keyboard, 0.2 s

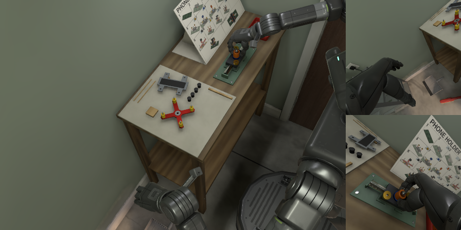R 179 1031 986, -7 100 3, -84 -7 54, 22, tips 14 27 124, 23 65 126, 6 64 125, -10 43 56, -22 42 51. L -138 939 295, 0 100 0, 82 0 -57, 96, tips 15 12 123, 21 -106 124, 4 -106 125, -13 -107 122, -28 -104 102. Base. Camera 1926, -9 84 54, 99 10 0

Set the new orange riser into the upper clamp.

R> a1 f1 z3 thumb 0 -2 0 index 0 1 0 middle 0 1 0
